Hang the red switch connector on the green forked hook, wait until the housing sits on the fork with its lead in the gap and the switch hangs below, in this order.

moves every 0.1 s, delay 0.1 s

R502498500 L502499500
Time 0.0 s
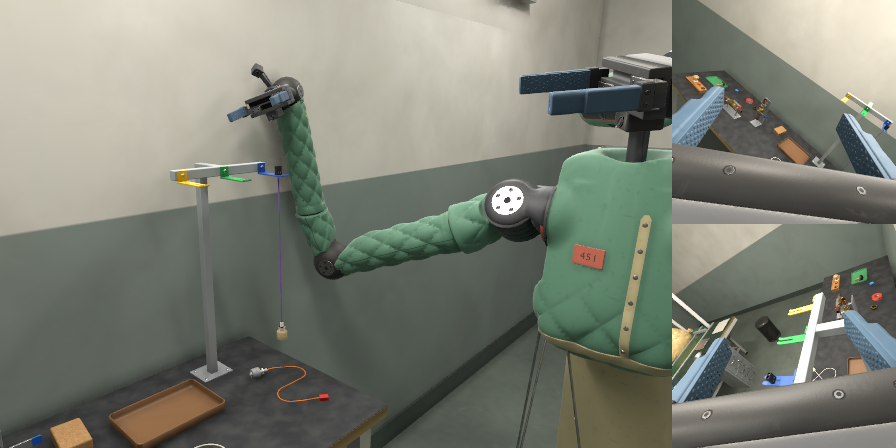C514 R451506545468520407412531536110e502615606 L549501381401509514512482598110e659605345

L501501502498500500500
L500505505495500500500
L498510510492500499500
L497515515489501498500
L495519518485501498500
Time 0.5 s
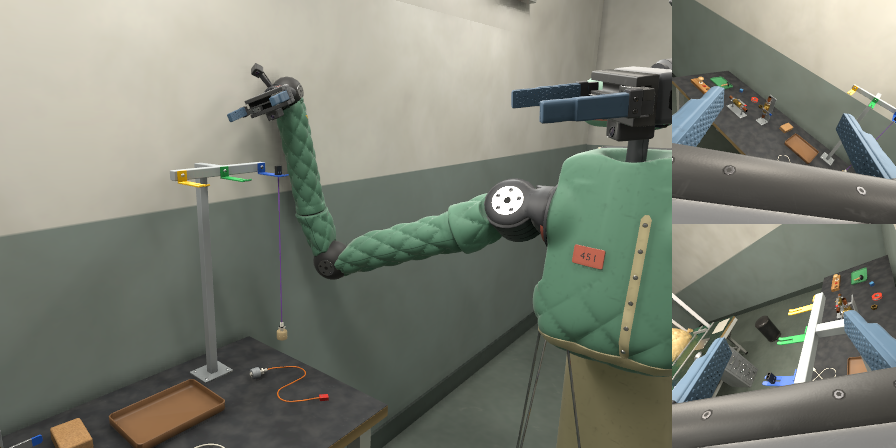C514 R451506545468520407412531536110e502615606 L547506385402512513513493599110e660605344

L493524522482501497500
L493525525481502497500
L493525526481503497500
L493526527482503496500
L492527527482503496500
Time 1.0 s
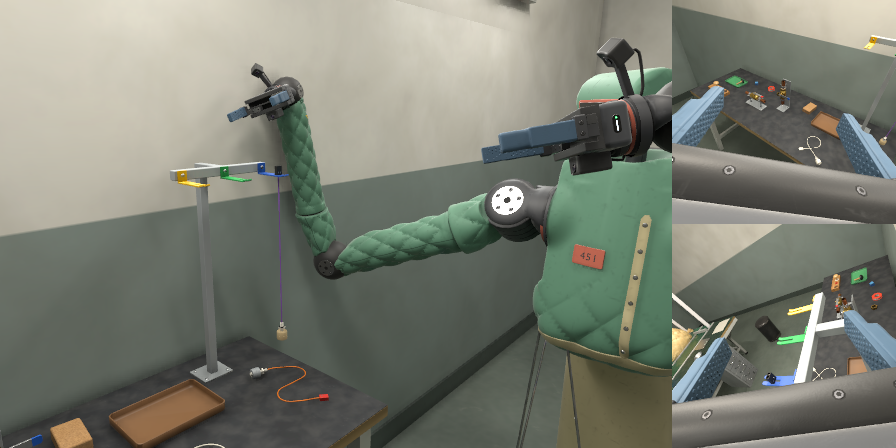C514 R451506545468520407412531536110e502615606 L543518397403520511516523596110e661604344

L492527529481503496500
L493526529481504497500
L493525529482504497500
L492526530482504496500
L492526531482505495500
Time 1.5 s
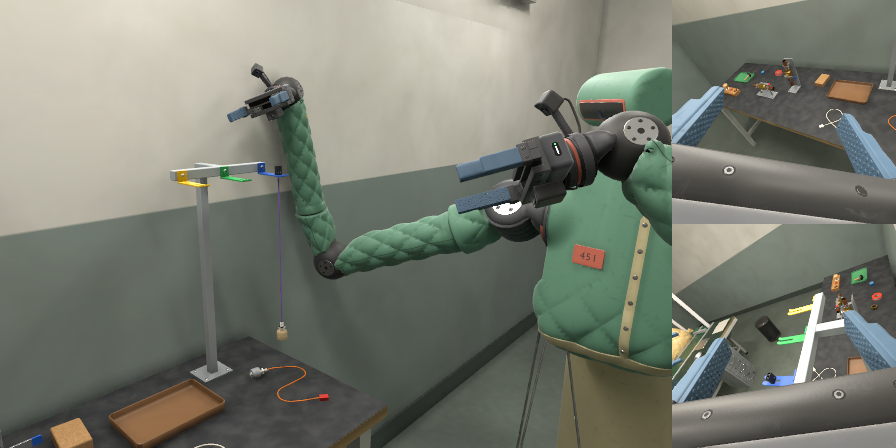C514 R451506545468520407412531536110e502615606 L537535414405530508525556579110e658600344

L493526531482505496500
L492527532482506496500
L492527531482506496500
L492526531482506495500
L493527532482507495500
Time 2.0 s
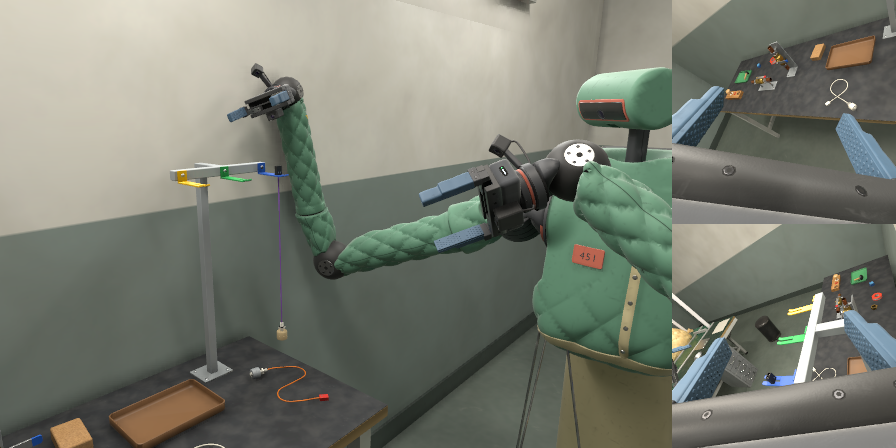C514 R451506545468520407412531536110e502615606 L533548429408539506535575556110e652596345

L492527532483507496500
L492527532483507496500
L492527532483507495500
L493527531483508495500
L492527531483508495500
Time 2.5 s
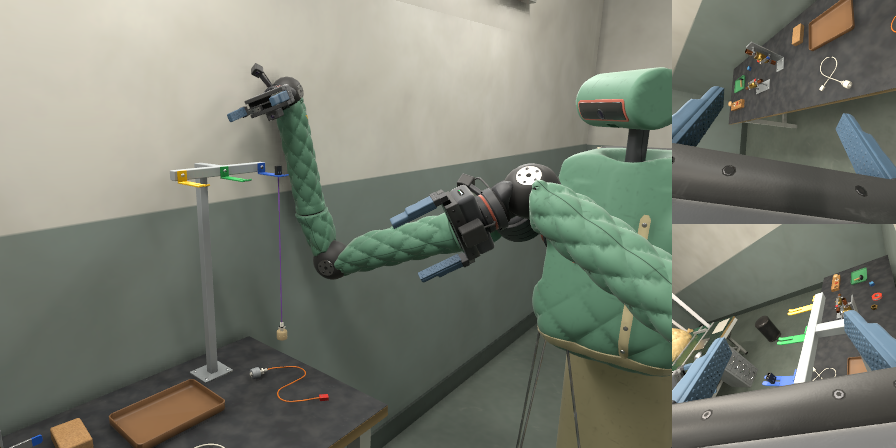C514 R451506545468520407412531536110e502615606 L527566448413549503548585520110e639588350

L492527531484508495500
L492527530484509495500
L492528529484509495500
L492527529484509494500
L493528529484510494500
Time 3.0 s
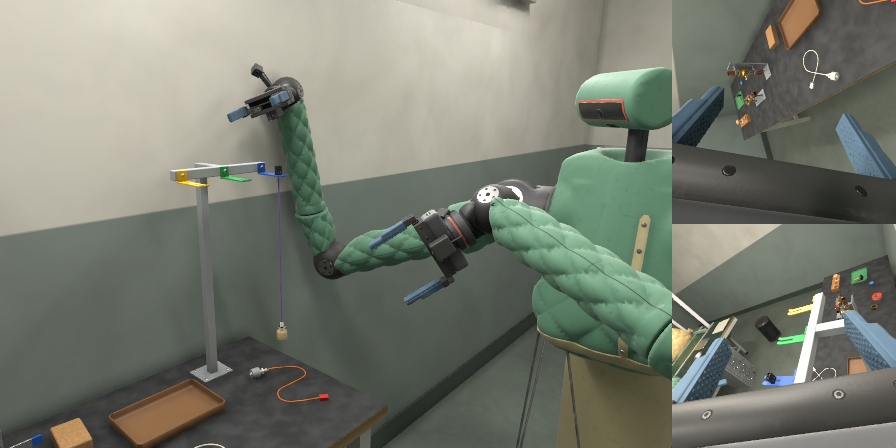C514 R451506545468520407412531536110e502615606 L522580462417556501556582489110e628583355

L493528528484510495500
L492528526485510495500
L492528526485511494500
L492528525486511494460
L492528524486511494460
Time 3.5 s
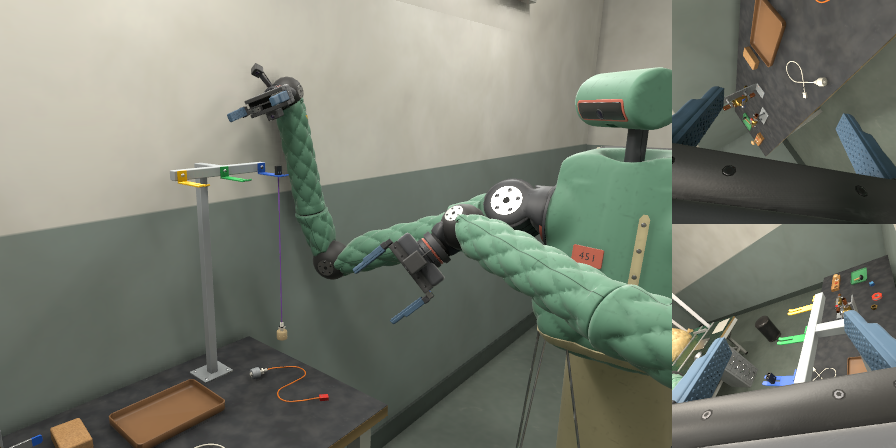C514 R451506545468520407412531536110e502614606 L517598479424565499558566452110e612574366

L492528523486511494460
L493529522486512494460
L493529520486512494464
L493530520486512494500
L492529518487512494500
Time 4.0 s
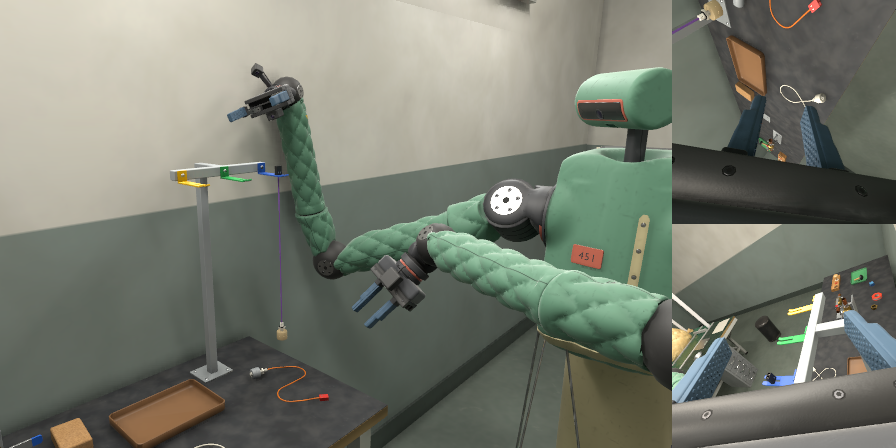C514 R451506545468520407412531536110e502614606 L512614490431572496550544426036e601568378

L492529516487513494500
L493529515487513494500
L493531514487513494500
L492531512488513493500e483501523
L492529510488513493500e485503520
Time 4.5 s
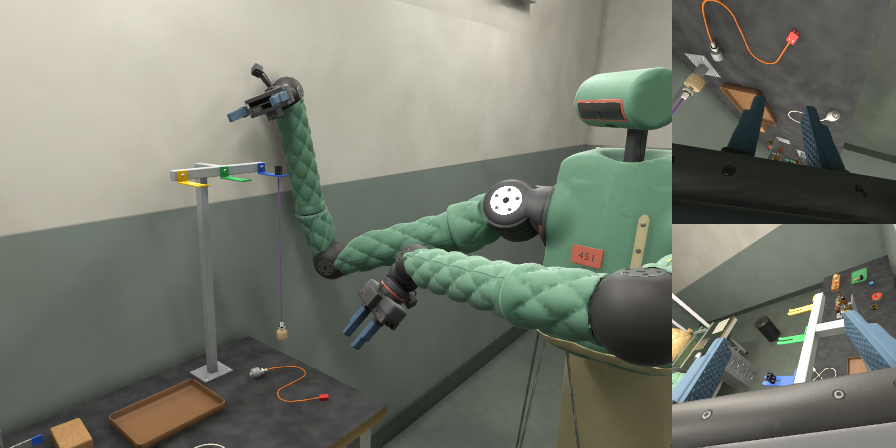C514 R451506545468520407412531536110e502614606 L507632498438579493534518408036e592564389

L492530509488514493500e485501522
L493529506490512494500
L494528504493510496500
L494523503496506497500
L495521501498502499500
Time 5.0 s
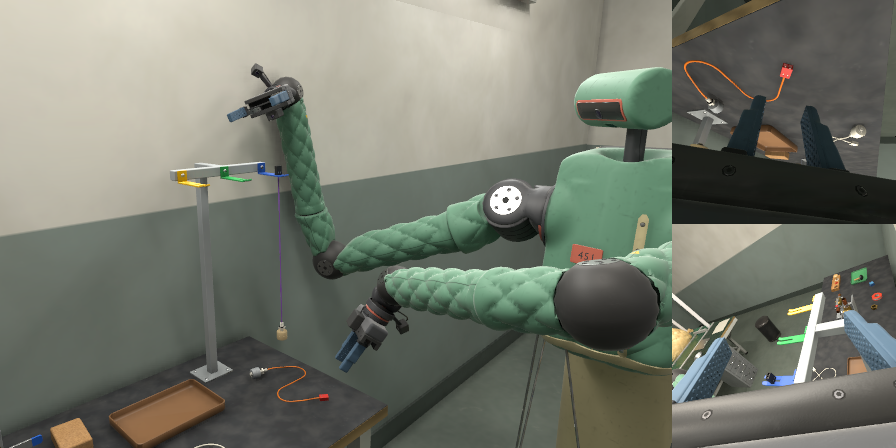C514 R451506545468520407412531536110e502614606 L503647501444583492516501401036e587564396

L496516500
L498511500
L500504500
L501501500
hold
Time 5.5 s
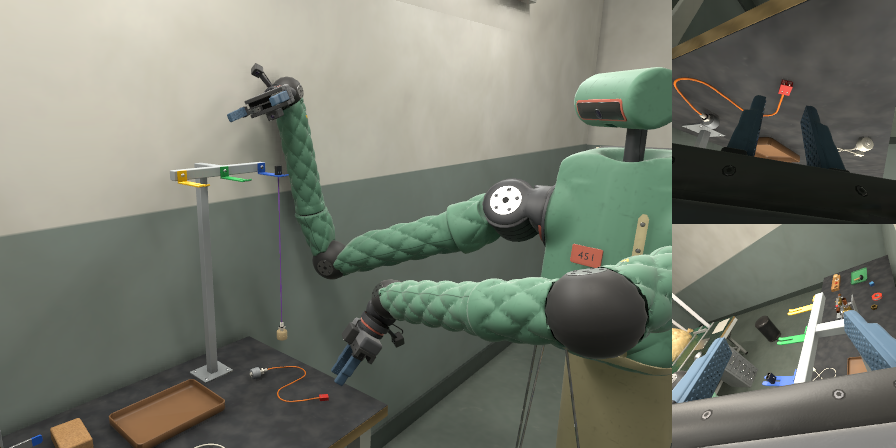C514 R451506545468520407412531536110e502614606 L501653501445583491515500401036e586568399

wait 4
L502497500
L503496500
L502497500
hold
hold
L497503499
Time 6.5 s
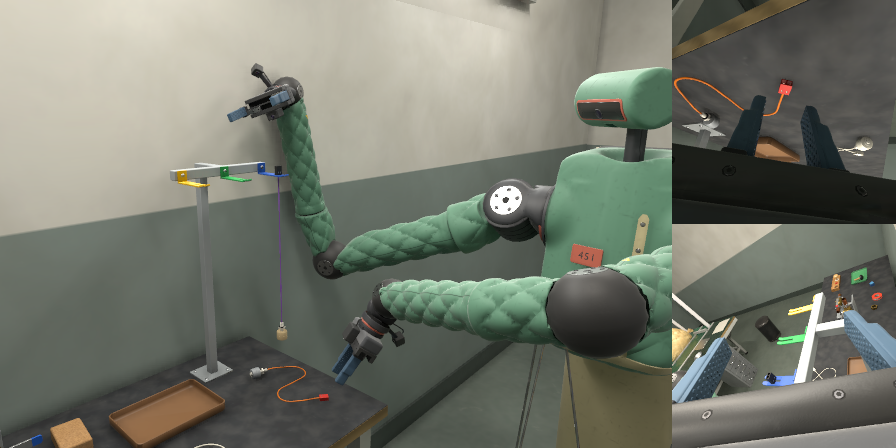C514 R451506545468520407412531536110e502614606 L501653501445583491515500401036e586568399

L492508498
L489513497
L488516497
L491516498
L495513499
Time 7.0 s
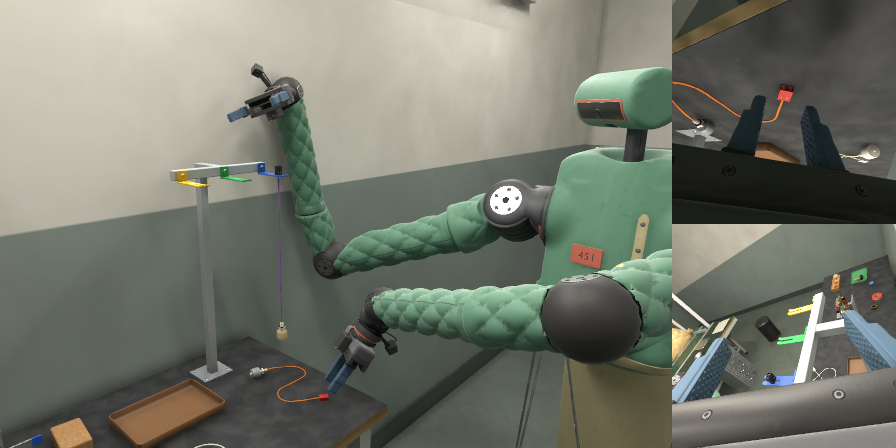C514 R451506545468520407412531536110e502614606 L496659500445583491515500401036e585572401

L498509499
L499505499
L500502500
hold
hold
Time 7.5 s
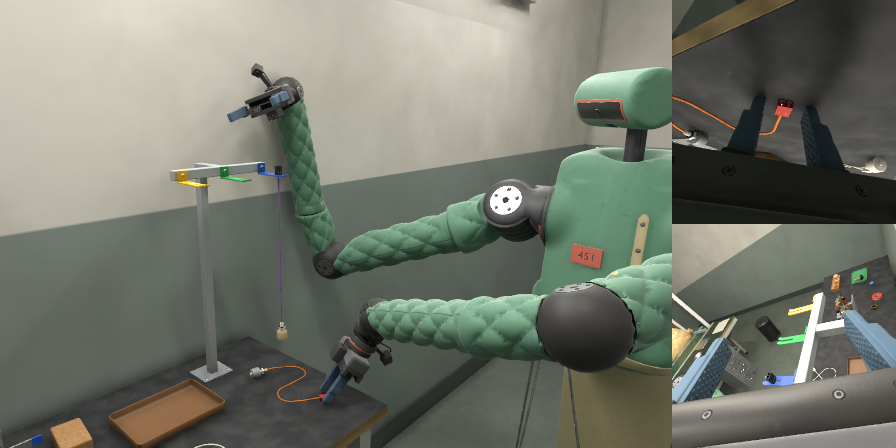C514 R451506545468520407412531536110e502614606 L494664500445583491515500401036e585575402

L502498500500501500464
hold
hold
hold
hold
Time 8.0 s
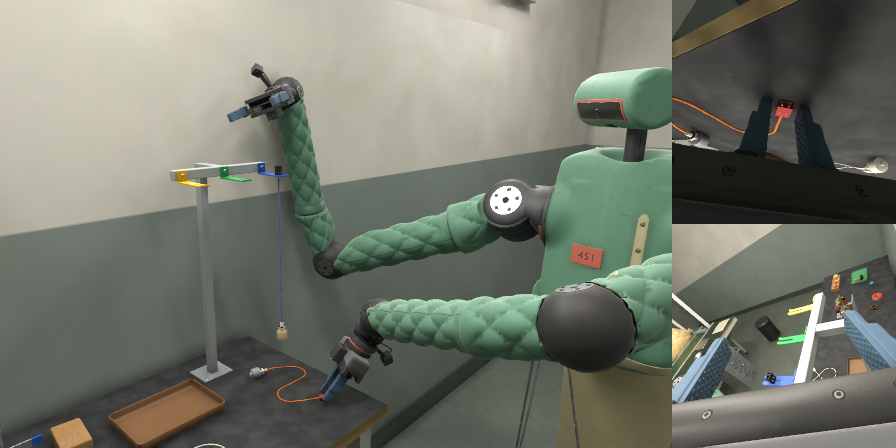C514 R451506545468520407412531536110e502614606 L494664500445583492514500401013e585575402

hold
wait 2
L500489500501499500500
L498478499502498500500
L496469498504496501500
L493464497506495502500
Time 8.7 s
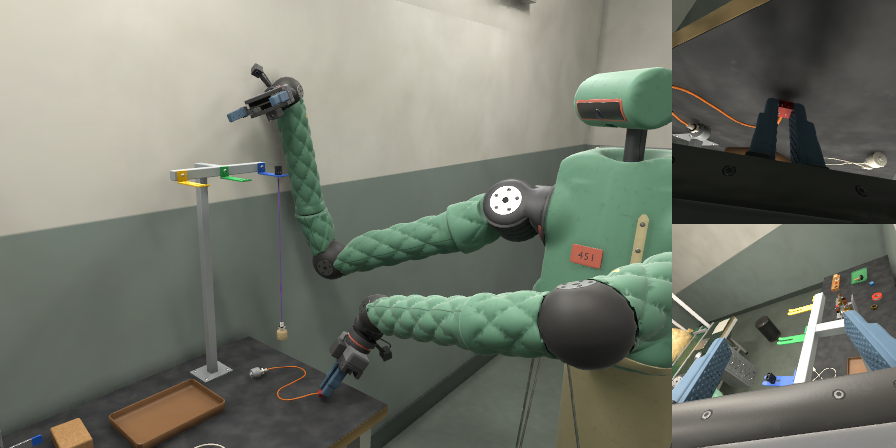C514 R451506545468520407412531536110e502614606 L493659500445583492516502401013e585571400

L491460496509493502500e504500493
L490458496512490502500
L489456496514489502500
L488454496514489502500
L488453497514488502500
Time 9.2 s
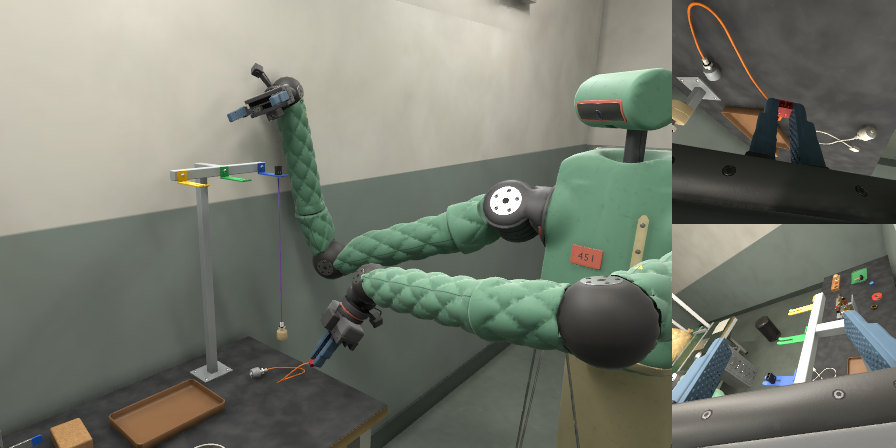C514 R451506545468520407412531536110e501614606 L488639498443582499530520407013e588570395

L487452497515488502500
L487452496515488501500
L487452496515488501500
L488453497515488501500
L487451497516488501500
